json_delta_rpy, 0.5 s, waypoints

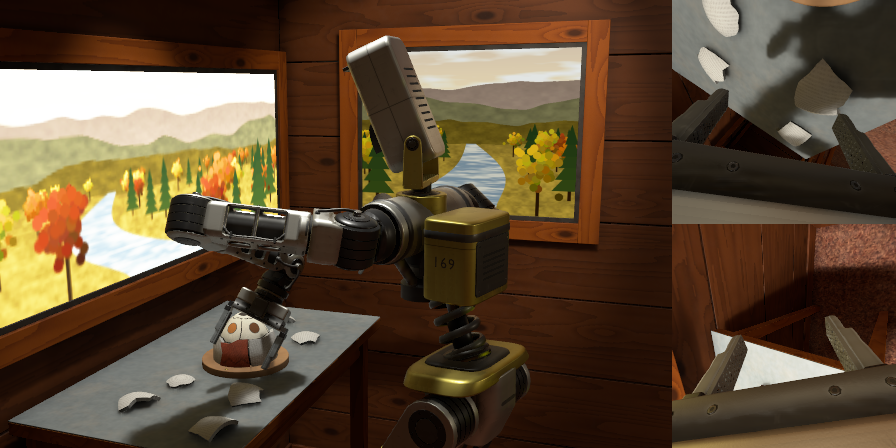R 520 -379 126, 57 1 -82, -73 -46 -51, 83. L 313 262 89, 13 57 -81, -85 -36 -39, 110. Base. Camera -762 1296 631, 61 -77 -18, -79 -62 -1

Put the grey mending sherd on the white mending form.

{"right": {"position": {"x": 0.1, "y": -0.1, "z": 0.1}}, "left": {"position": {"x": -18.9, "y": 50.4, "z": 5.3}, "rotation": {"roll": -2.0, "pitch": 29.5, "yaw": -17.4}}}
